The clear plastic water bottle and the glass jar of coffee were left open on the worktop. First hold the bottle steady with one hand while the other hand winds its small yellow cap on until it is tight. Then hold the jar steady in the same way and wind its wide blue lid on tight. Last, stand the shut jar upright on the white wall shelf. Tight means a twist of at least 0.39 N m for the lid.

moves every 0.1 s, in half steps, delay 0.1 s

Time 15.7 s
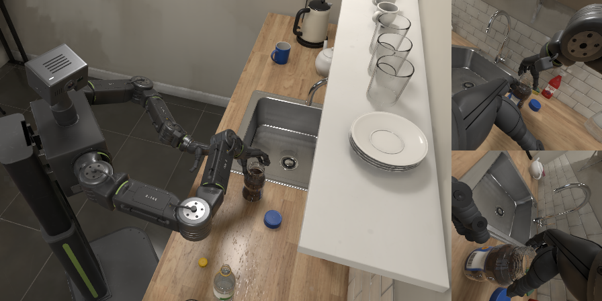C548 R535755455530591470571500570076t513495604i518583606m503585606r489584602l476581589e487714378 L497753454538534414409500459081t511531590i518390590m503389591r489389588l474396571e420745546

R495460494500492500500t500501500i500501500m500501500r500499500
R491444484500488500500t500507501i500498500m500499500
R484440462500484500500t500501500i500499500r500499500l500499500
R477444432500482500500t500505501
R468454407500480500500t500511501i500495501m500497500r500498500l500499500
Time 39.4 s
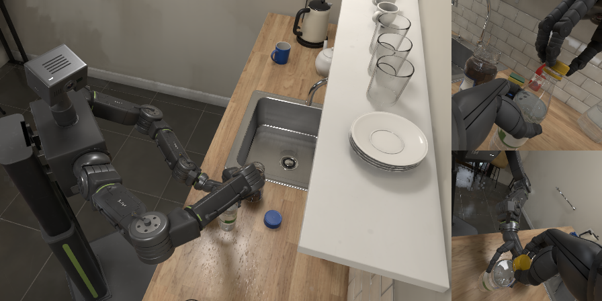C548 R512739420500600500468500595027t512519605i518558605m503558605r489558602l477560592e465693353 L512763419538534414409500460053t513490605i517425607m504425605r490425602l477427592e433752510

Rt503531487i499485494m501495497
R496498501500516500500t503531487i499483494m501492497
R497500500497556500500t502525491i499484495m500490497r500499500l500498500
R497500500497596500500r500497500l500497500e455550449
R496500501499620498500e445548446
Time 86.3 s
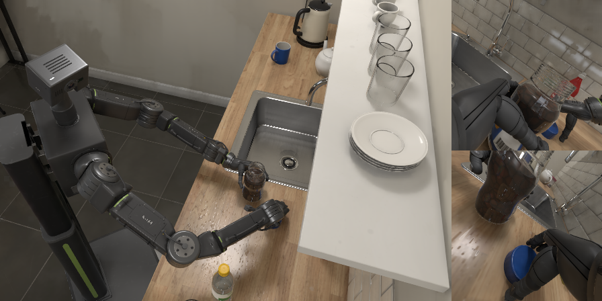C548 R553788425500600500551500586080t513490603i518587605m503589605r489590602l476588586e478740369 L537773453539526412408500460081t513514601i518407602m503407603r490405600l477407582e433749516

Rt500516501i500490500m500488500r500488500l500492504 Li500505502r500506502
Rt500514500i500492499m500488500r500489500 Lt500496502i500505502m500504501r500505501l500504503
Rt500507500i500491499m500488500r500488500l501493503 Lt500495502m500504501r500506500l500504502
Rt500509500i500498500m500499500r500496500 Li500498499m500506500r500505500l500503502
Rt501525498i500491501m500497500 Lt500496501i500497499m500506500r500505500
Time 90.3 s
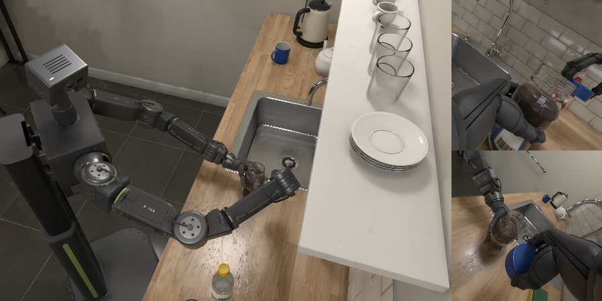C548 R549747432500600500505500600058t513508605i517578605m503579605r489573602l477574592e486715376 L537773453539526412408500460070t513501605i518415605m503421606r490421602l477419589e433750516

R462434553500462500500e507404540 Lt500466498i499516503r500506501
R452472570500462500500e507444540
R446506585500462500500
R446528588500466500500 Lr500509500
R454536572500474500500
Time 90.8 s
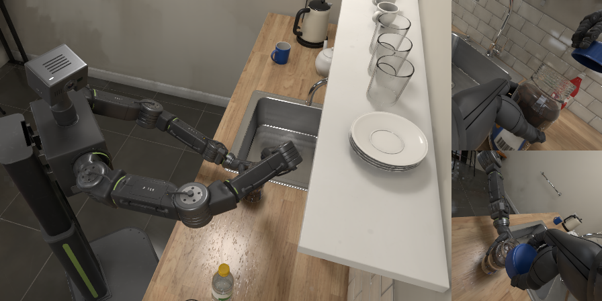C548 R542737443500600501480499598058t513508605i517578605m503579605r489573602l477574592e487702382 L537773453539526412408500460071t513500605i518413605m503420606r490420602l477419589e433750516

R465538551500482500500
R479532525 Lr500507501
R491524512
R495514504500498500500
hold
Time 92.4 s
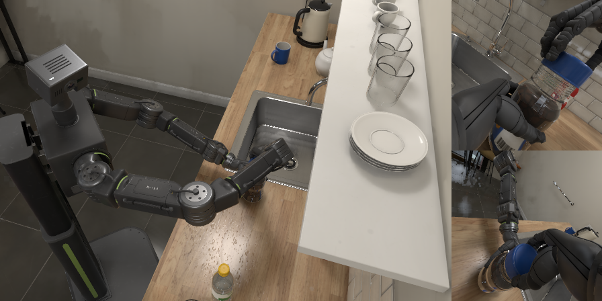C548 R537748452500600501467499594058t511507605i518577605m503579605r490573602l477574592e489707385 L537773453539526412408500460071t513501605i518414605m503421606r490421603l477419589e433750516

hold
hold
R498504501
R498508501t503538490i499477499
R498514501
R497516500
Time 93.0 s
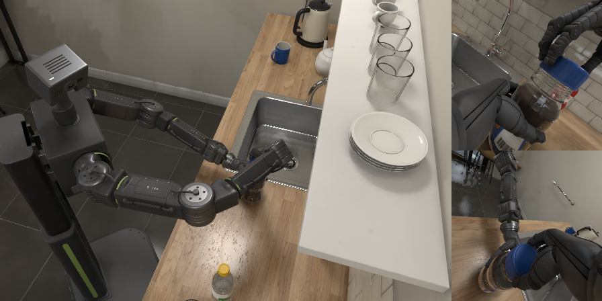C548 R537749452500600501467499595058t511507605i519577606m503579605r490573602l477574592e489707385 L537773453539526412408500460071t513501605i518414605m503421606r490421603l477419589e433750516

R496516501
R496514501500508500500 Lt499467498i498517503m501514499r499508500
R496508501500542500500e488492467
R496504501500584500500t504538489r500494500e474482437
R493502500500616500500 L496502501
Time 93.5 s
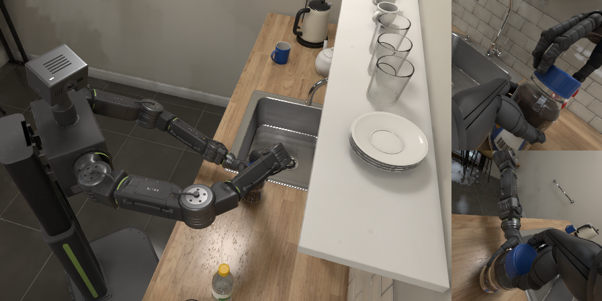C548 R536753452500600500473500596058t511507605i519577606m503579605r490573602l477574592e488708383 L537773453539526412408500460071t513501605i518414605m504421606r490421603l477419589e433750516

R494502502502630499500
R492502503502632499500
R494502505502632499500e483452488
R495500506502632499500
R495500506502634499500
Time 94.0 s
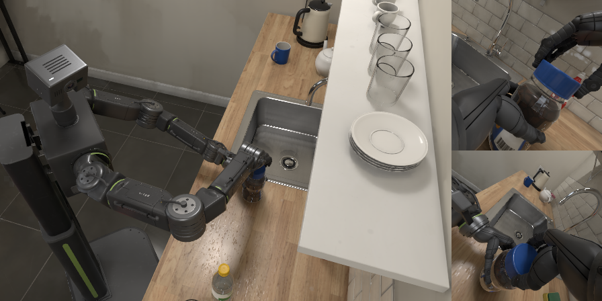C548 R536753453500600499557501582058t512508604i519578606m503579605r489573602l477574592e482701372 L537773453539526412408500460071t512501605i517414605m504421606r490421602l477419589e433750516

R498500507500634497500
R499500506500628497500t503529495i499482500m500489499r500495500e524462582
R499500506499592498500t501510500i499494501m500496500r500498500
R498500504499550498500t500499500i500501500m500501500r500501500
Ri500502500r500502500
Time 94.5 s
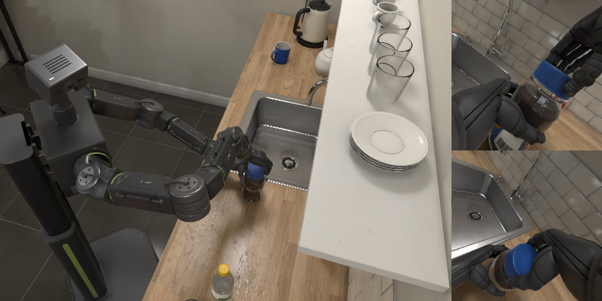C548 R536753454500600501600500503060t512506605i518578606m503579605r489574602l477574592e485692384 L536773453539526411408500460071t512501605i517414605m504421606r490421602l477419589e433750516

R497500500t501499500i500502500m500502500r500502500l500501500
Rt501499500i500502500m500502500r500502500l500502500
Rt501495499i500505500m500505500r500505500l500505498
Rt501487499i500508499m500508500r500510500l500508496 Li499515503r500507501
Ri499506499l499509496
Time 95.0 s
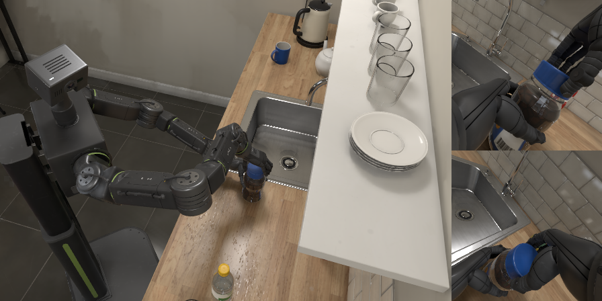C548 R536753454500600500600500499067t512504604i519583606m503583605r489577602l477576591e485692384 L536773453539526412408500460071t512501605i517414605m504421606r490421602l477419589e433750516

Rt501493500
R498498501500494500500
R497498500500458500500i500499501m500499500
R499498498500418500500i500498501m500497500
R498500497500384500500i500497501e480532430
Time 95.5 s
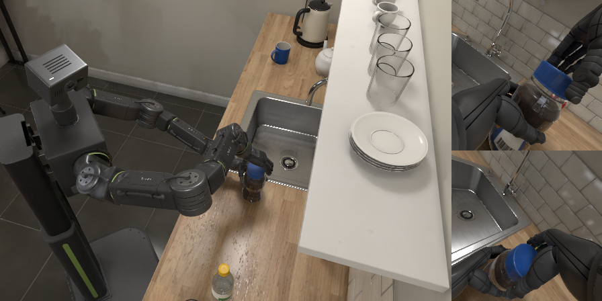C548 R536753454500600500600500504080t513492604i518589604m503589605r489586602l477584588e485693383 L536773453539526412408500460071t512501605i518413605m504421606r490421603l477419589e433750516

R499498496500372500500m500498500
R500498497502368499500
R502496499503368498500
R503496498504366499500
R503496500504366499500
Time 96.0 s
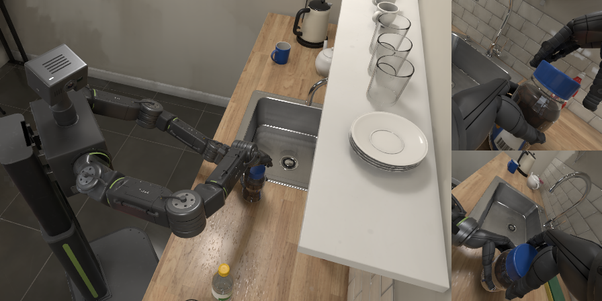C548 R536753453499600498561502580080t513492604i518586605m503586605r489586602l476585588e482700373 L536773453539526412408500460071t512501605i518413605m504421606r490421603l477419589e433750516

R501496502506366501500
R498496504506372501500e538526584
R495498504504408502500
R495496504503450500500
hold
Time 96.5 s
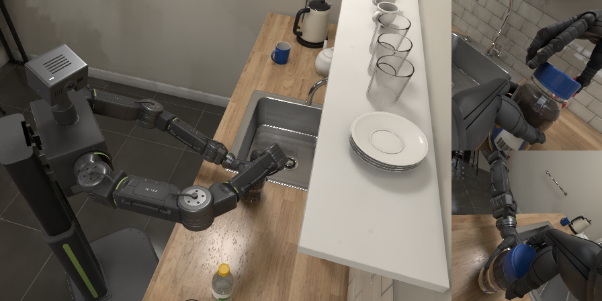C548 R536753453500600500475500597080t513493604i518586605m503586605r489586602l476585588e488707384 L537773453539526412408500460071t512501605i518414605m504421606r490421603l477419589e433750516

Rt500505501i500499500m500497500r500498500l500497501
Rt500511501i500493500m500492500r500492500l500493503
Rt500513500i500489500m500488500r500489500l500489504
Rt500511500i500489500m500488500r500489500l500493502
Rt499500500i500490500m500489500r500490500l500496500
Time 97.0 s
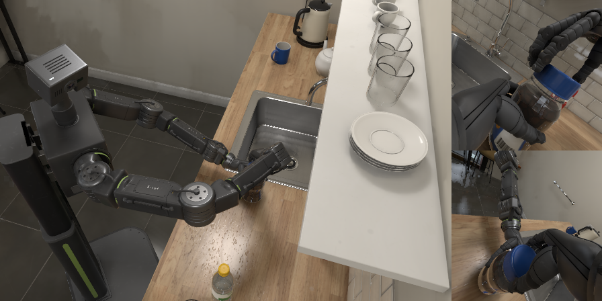C548 R536753453500600501468499595064t513502605i518578606m503579605r489578602l477575592e489707385 L537773453539526412408500460071t512501605i518414605m504421606r490421603l477419589e433750516

Rt500508500i500499500m501500500r500497500l500503499
Rt501525498i499492500m500498499
Rt502539493i499485500m500494499
R498498501500506500500t502539492i499481499m500490499 Lt500467499i499516503m499513499
R498500504500542500500t503539491i499478498m500486498r500499500l499501499
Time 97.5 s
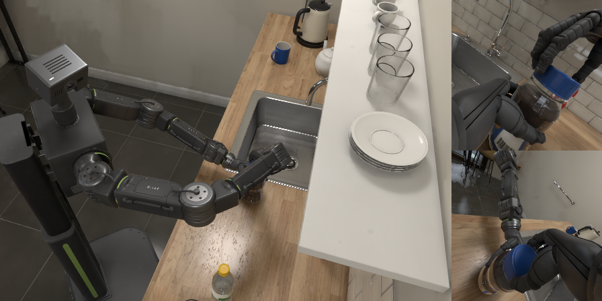C548 R536753453500600501468499595059t513505605i518576605m503576605r489572602l478571593e489707385 L537773453539526412408500460071t512501605i518414605m504421606r490421603l477419589e433750516

R498500504499584498500t503538491i499477498r500497500l499500499
R497500502499616498500l499500499
R497500502502628499500r501495499l499502499e466460441
R498500504503632500500
R496502505503632500500e485460486
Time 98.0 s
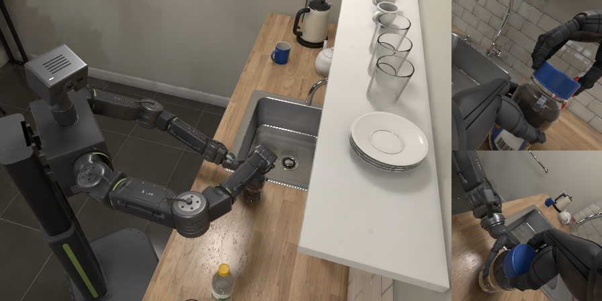C548 R536753453501600499523501597058t514506605i518576605m503576605r489570602l478569593e484704375 L537773453539526412408500460071t513501605i518413605m503421606r490421603l477419589e433750516

R496502505502632499500
R499502506502632499500
R502500503500634497500
R502500503500628497500
R502500503499594498500
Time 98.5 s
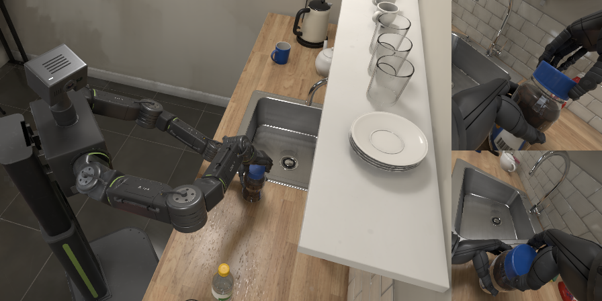C548 R536753454500600500592500538057t513506605i518576605m502576605r489570602l477569593e483696377 L536773453539526411408500460071t512501605i518414605m503421606r490421603l477419589e433749516

hold
hold
hold
hold
hold
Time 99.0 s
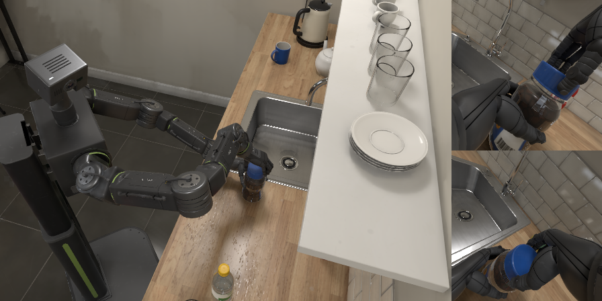C548 R537753454500600500600500499057t513505605i518575605m502576605r489570602l477570593e486694384 L537773453539526411408500460071t513501605i518414605m503421606r490421603l477419589e433749516

Rt501520498i499489500m501493500r500498500l499503499
Rt500501500i500499500m500499500r500500501l500499500
Rt500499500i500501500m500501500r500501500l500501500
Rt500499500i500502500m500502500r500502500l500503499 Lt498467499r500507500
Ri500502500m500503500r500503499l499505499
Rt501499500i500503500m500503500r500503500l500504499
Rt501491499i500508500m500508500r500510500l499510497
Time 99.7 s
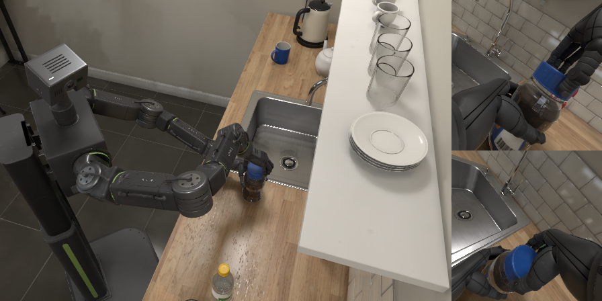C548 R537753454500600500600500499063t512501604i518577605m502578605r489572602l478570593e486694384 L536773453539526412408500460071t512501605i518414605m503421606r490421603l477419589e433750516

Rt501488499i500508500m501510500r501510500l499512495
Rt500492499m501506500r501509500
Rt499498500m501501500r500506500l500506497
R497498500500478500500t499502501l500505498e495500486
R496498501500436500500
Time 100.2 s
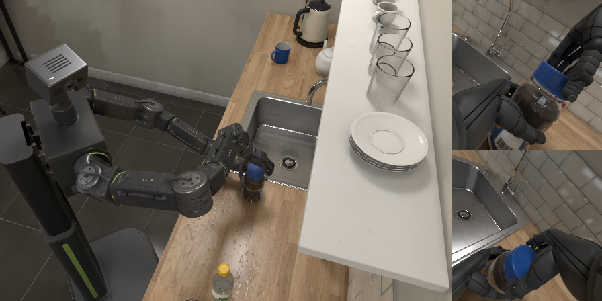C548 R537753454500600500600500499080t513491604i518586605m503587605r490585602l477581589e486694384 L536773453539526412408500460071t512502605i518414605m503421606r490421603l477419589e433750516

R494498499500398500500m500499500
R494500499500376500500e480530435
R495500496502370499500
R499496498504368499500i500499500
R499496498504368499500
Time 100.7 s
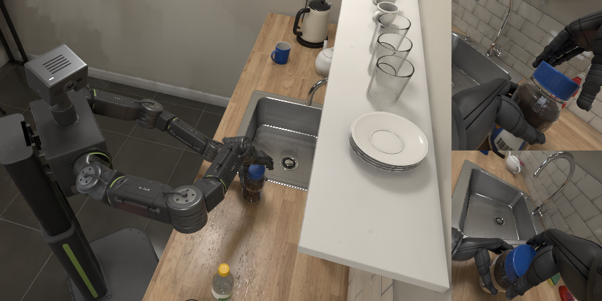C548 R536754454499600499580501560080t513493604i518586605m503586605r489586602l477585587e483698374 L536773453539526412408500460071t512502605i518414605m503421606r490421603l477419589e433750516

R502496499504366499500
R500496500504366499500
R498496501503366500500e537530577
R497496502504388502500 Lt500467499i499515503r500508500
R495496504504428502500
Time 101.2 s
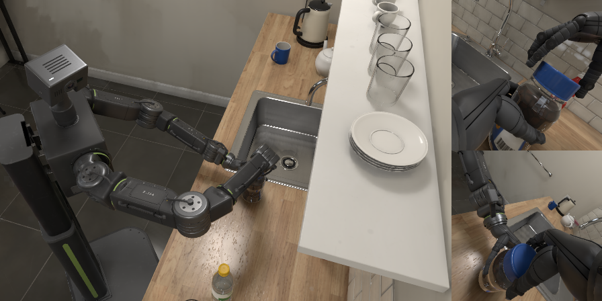C548 R537753453501600499498501600080t513493604i518585605m503586605r489586602l477585587e486707379 L536773453539526412408500460071t512502605i518414605m503421606r490422603l477419589e433750516

hold
hold
Rt500505500i500495500m500495500r500495500l500498501 Lr500506500
hold
Rt500505500i500495500m500495500r500495500l500498501
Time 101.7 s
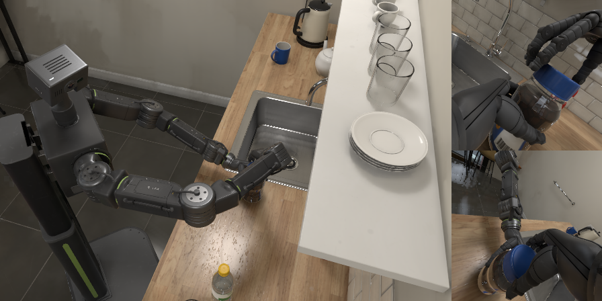C548 R536753453500600501467499594077t513494605i518584605m503584605r489585602l477584588e489708386 L536773453539526412408500460071t512502605i518414605m503422606r490422603l477419589e433750516

Rt500504500i500495500m500495500r500495500l500498501
Rt500505500i500495500m500495500r500495500
Rt500505500i500495500m500495500r500495500l500498501
Rt499500500i500495500m500495500r500495500l500498501
Rt500499500i499500500m500495500r500495500l500497501
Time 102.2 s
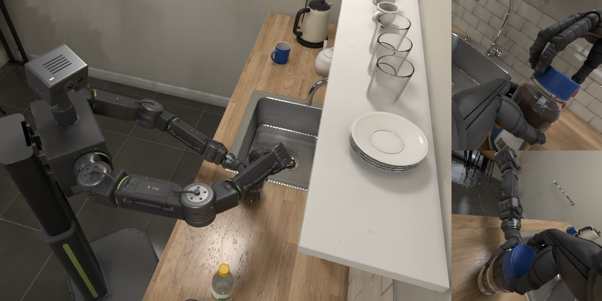C548 R536753453500600501467499594062t513501604i518576605m503576605r489577602l477581589e489708386 L536773453539526412408500460071t512502605i518414605m503422606r490422603l477419589e433750516

Rt500507500i500497500m500499500r500495500l500495502
Rt501524499i500490500m500496500l500492502
Rt502537495i500482499m500492499
Rt503540492i499479498m500489498
R497500502499518498500i499478498m500487498r500499500l500499500
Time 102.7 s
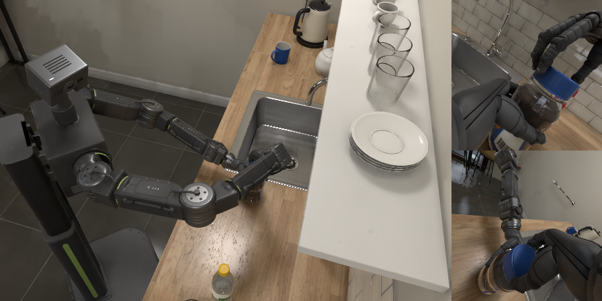C548 R536753453500600501467499595058t513504605i518575605m503575605r489570602l477572592e489708386 L537773453539526412408500460071t512502605i518414605m503422606r490422603l477419589e433750516

R497500502499552498500r500498500l500499500
R497502502499584498500i499477497
R497502502500602500500r500495500e471478437
R497504502503608500500
R498504504503608500500
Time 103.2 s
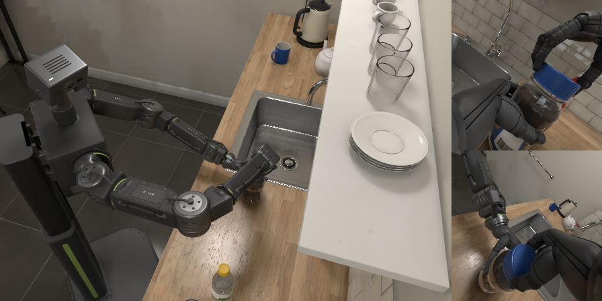C548 R536753453500600499513501599057t513504605i519574605m503575605r489569602l477571592e486706377 L536773453539526411408500460071t512502605i518414605m503422606r490422603l477419589e433750516

R500504503502598499500e482464479
R500502503502580499500
R503502500502564499500t509539492i497480498r501495499
R503502500500554500500t513540492
R502502499498552501500t516540492r500495499
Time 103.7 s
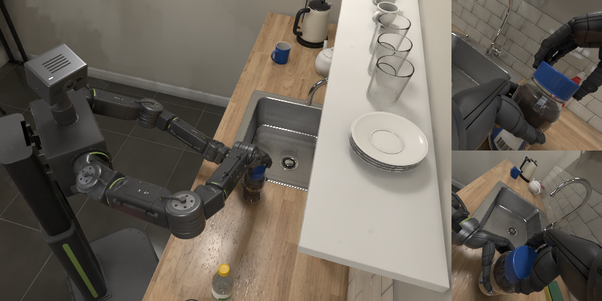C548 R536753454501600501566499575057t504504604i520572605m505575605r490570602l477571592e482700372 L536773453538526411408500461071t512501605i518413605m503421606r490421603l477419589e433749516

R502502499498552501500t518540492e506496515 Lt501467499i499515503m501513500r499508501
R502502499499546498500
Rt520540491i496481498
hold
Rt523541491 Li499512502m499514498r500508501
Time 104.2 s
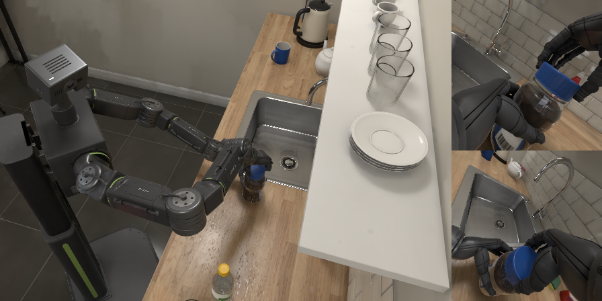C548 R536753454501600501584498554057t503504604i520572605m505575605r489571602l477571592e482699374 L536773454537526411408500462070t512501605i517416606m504421607r490420603l477419589e433749516

Rt524541490m498487498
hold
Rt515532496i497485499m499490499r500496500 Lt502476501i500508502m500511499r499506500
R500502500498508501500t506511501i499495500m499497500r500499500 Lt501492501i500503501m500504500r500502500
Rt499500500i500501500m500501500r500501500 Lt501500500i501500500m500499500r500499500
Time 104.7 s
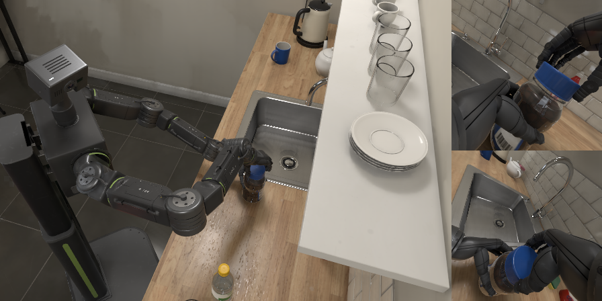C548 R536753454501600501584498554058t504503604i520572605m505575605r489571602l477571592e483699374 L536774453537526411408500462071t511501605i517415605m504421607r491420603l477419589e433749517

Rt500499500m500501500r500502500l500502500 Lt501501500i500500501m500499500r500499500l500499499
Rt500499500i500502500m500502500r500502500 Lt500501500i500499500m500498500r500498500l500498499
Rt501499500i500502500m500503500r500503500 Lt500501500i500499499m500497500r500497500l500497499
Rt502496500i500507500m500506500r500507500l500504499 Lt500505499i500496498m500493499r500494499l500495497
Rt507491500i499512500m499510500r500511500l500510497 Lt501512495i500489494m500487496r499488496l500490494
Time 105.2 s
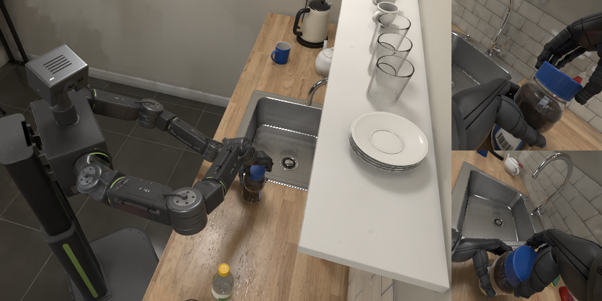C548 R536754454501600500586499551064t503500603i520575605m505578605r489574602l477573592e483699374 L537774453539526411408500460078t511506604i517413605m504418607r491417603l477416588e433750516

Rt508492500i498509500m499507500 Lt502513494i500487492l499490494
Rt506496501r500507500l500507497 Lt502508496i501487492m500492497r499493497
Rt503500501i498500500l500504498 Lt501502499i501499498m500497498
Rt502501501 Li500503502r500498499
Li500505503m500499499l500499499
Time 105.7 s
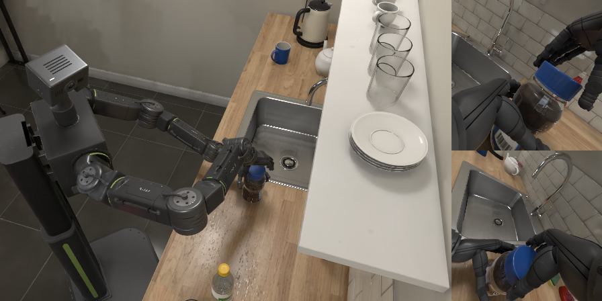C548 R537754454501600500586499551080t511492604i518586605m504586605r489586602l477584588e483698374 L537774453539526412408500460081t513517599i518401598m504405603r490405599l476407582e433750516

hold
R497496500t500498499i500503499m499503500r500503500l500503498 L497498502t500503499i500498499m500496498r500497498l500497497
R497484500t500498499 L491496512r500497498l500497498
R497470500m500502500l500502499 L486494525i500497498r500497498l499495496
R494452499503498500500t500498500m500502500r500502500 L476490545t502504497i500496497m500496497r500496497l499495496
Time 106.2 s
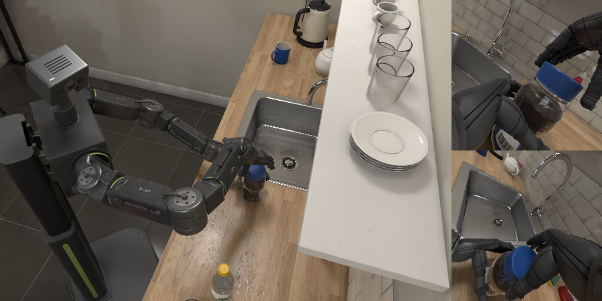C548 R537753454501600500586499551080t512491603i518588605m503588605r489589602l477587586e483698374 L536774454539526412408500460081t513519599i518402599m504401601r490402597l477406581e433750517

R492442496507498500500i500501500m500501500 L469488563t498501499i500499499m500499499r500499499l500498498
R487446490519498498500 L463486577t499504497i500496497m500496497r500496498l500497497
R485458484529496499500 L460482584t498503498r500497498
R481476477539494499500l500501500 L458474591
R479488471544494499500 L454466596t501501499
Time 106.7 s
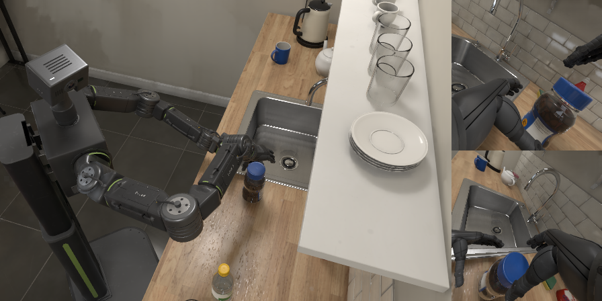C548 R535743452501599511585493552080t512489603i518588605m503589605r489590602l477587586e480698369 L530771468539526412409500459081t512524596i518398596m504397597r490397594l476401577e428749531

R476496471549494499500 L451458606t501500499
R475496469550496497500 L449452613
R473496470550498497500 L447448617
R472498469550500500500 L447446617
R472498469550502500500 L447446614
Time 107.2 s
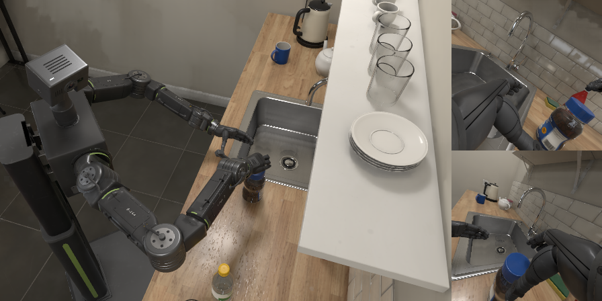C548 R531742447502589545583474549080t512490603i518588605m503589605r489590602l477587586e470709354 L520762490539526412409500459081t512523595i518397595m504396597r490396593l476400576e417741551

R473500467551504502500 L450450607
R473500467550506503500 L458458588
R473502470550508503500 L468468568
R475506473548510504500 L481480542
R476508478548512504500
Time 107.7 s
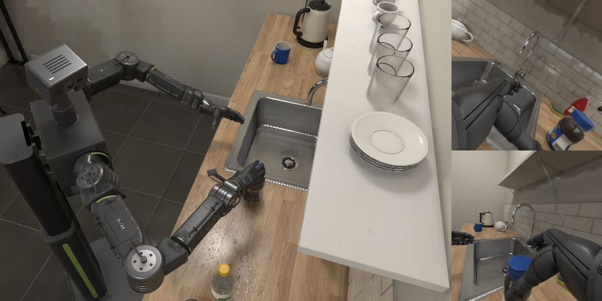C548 R526741441503568573585460534080t512490603i518588605m503589605r489590602l477587586e459717344 L512754509539526412409500459081t512523595i518397595m504396597r490396593l476400576e406729564

R481508484541512505500 L495496506
R486510488532512503500
R488510491527512503500
R490510493528512504500
R487514492532516506500
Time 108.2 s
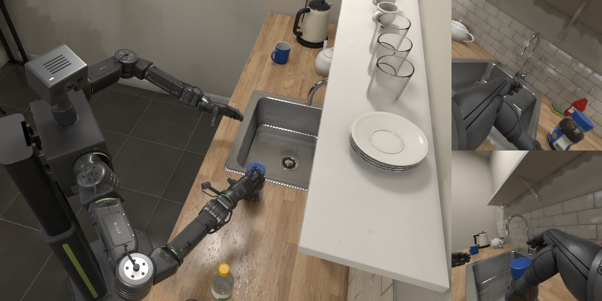C548 R523743438508546588588455515080t512490603i518588605m503589605r489590602l477587586e452721340 L511753510539526412408500460081t512523595i518397595m504396597r490396593l476400576e404727565

R487520492539518509500
R489528496542522509500
R492534499541524512500
R495540504540528513500
R498544504536530515500
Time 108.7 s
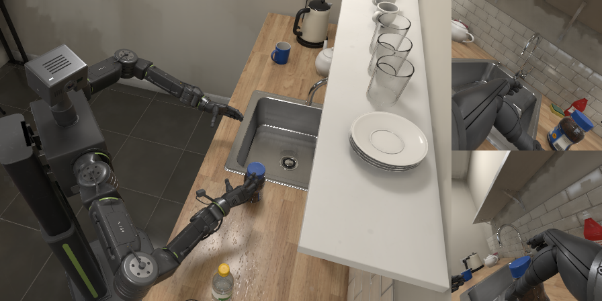C548 R522748437521519596592462487080t512490603i518588605m503589605r489590602l477587586e455721342 L511753510539526412408500460081t512523595i518397595m504396597r490396593l476400576e404727565

R498546507535532517500
R499548508532532519500e561510545
R497550510527536520500e557518547
R498552511523538521500e557528550
R498552511517540522500e551536552
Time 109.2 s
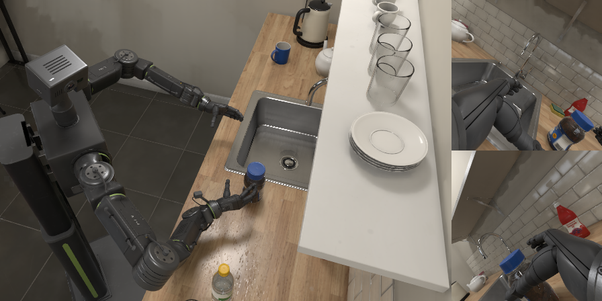C548 R523756438540503591589478461080t512489603i518588605m503589605r489590602l477587586e464722348 L511753510539526412408500460081t512523595i518397595m504396597r490396593l476400576e404727565

R498554511512540523500e545542551
R500552513508540524500e539546549
R498546514503536525500e527552543
R498538514501528522500e507560527
R498526507501520514500e490560510
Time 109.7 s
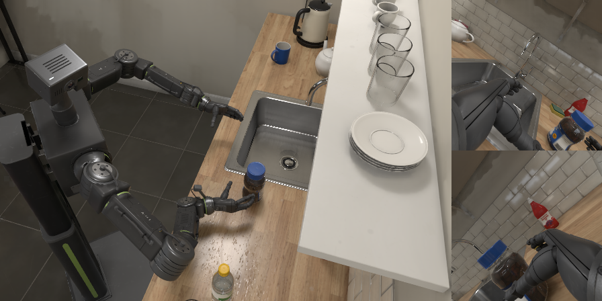C548 R524768440564506577577496437080t512489603i518588605m503589605r489590602l477587586e473730358 L511753510539526412408500460081t512523595i518397595m504396597r490396593l476400576e404727565

R498514501500512507500e488544504
hold
hold
R498498501500500500500
hold
R497498500
